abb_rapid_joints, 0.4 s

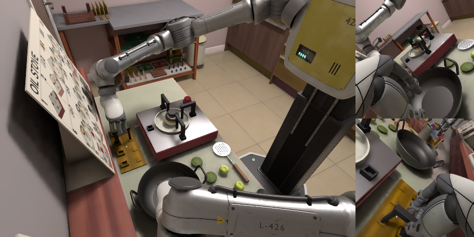R joints 58 40 -49 56 101 -71 -79, 749 -260 81, 10 0 -100, -2 100 0, 7, tips 17 38 134, 25 61 135, 7 61 135, -11 44 67. L joints 69 41 -64 64 127 -73 -81, 693 136 158, -6 -19 -98, 26 94 -20, 26, tips 15 -30 134, 26 -72 136, 7 -72 135, -11 -43 71. Torso joints 792. Base. Camera 799 350 699, -32 -64 -69, -90 44 1
T_ROB_R: MoveAbsJ [57.6,39.7,-48.8,55.6,101.1,-70.9,-78.9], vmax, fine, tool0;
T_ROB_R: g_MoveTo 6.6;
T_ROB_R: Set_thumb [16.5,38.2,134.1];
T_ROB_R: Set_index [25.4,61.1,135.4];
T_ROB_R: Set_middle [7.2,60.9,135.3];
T_ROB_R: Set_ring [-10.8,43.8,67.1];
T_ROB_L: MoveAbsJ [68.6,41.1,-64.1,63.6,127.0,-73.5,-80.6], vmax, fine, tool0;
T_ROB_L: g_MoveTo 25.9;
T_ROB_L: Set_thumb [15.1,-29.7,134.1];
T_ROB_L: Set_index [25.6,-71.8,135.9];
T_ROB_L: Set_middle [6.8,-71.8,135.5];
T_ROB_L: Set_ring [-11.0,-43.4,71.0];
Set_torso [792.1];
Set_base [0.0,0.0,0.0];

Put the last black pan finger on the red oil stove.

T_ROB_R: MoveAbsJ [57.6,40.1,-48.7,56.4,101.1,-71.1,-78.3], vmax, fine, tool0;
T_ROB_R: g_MoveTo 0.0;
T_ROB_R: Set_thumb [18.3,59.5,126.2];
T_ROB_R: Set_index [23.5,50.9,131.4];
T_ROB_R: Set_middle [6.1,50.9,130.4];
T_ROB_R: Set_ring [-10.8,45.0,62.1];
T_ROB_L: MoveAbsJ [68.6,41.1,-64.1,63.7,127.0,-73.4,-80.5], vmax, fine, tool0;
T_ROB_L: g_MoveTo 26.3;
T_ROB_L: Set_thumb [15.5,-29.7,134.1];
T_ROB_L: Set_index [25.6,-72.5,135.9];
T_ROB_L: Set_ring [-11.1,-44.0,70.5];
